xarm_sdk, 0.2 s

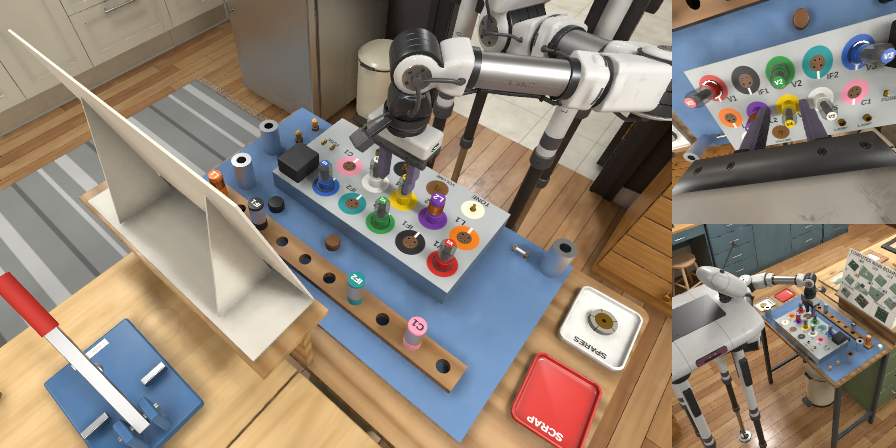R 672 40 1015, 0 0 -100, 0 -100 0, 42. Base. Camera 1123 299 1572, -45 -39 -80, -66 75 0
arm.set_servo_cartesian([671.7, 40.2, 1015.4, -179.9, 0.1, -0.3])
arm.set_gripper_position(322)
base.move(0.0, 0.0, 0.0)

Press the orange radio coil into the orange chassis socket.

arm.set_servo_cartesian([698.8, -7.8, 1015.6, -180.0, -0.1, -0.3])
base.move(-0.1, -0.2, 0.0)
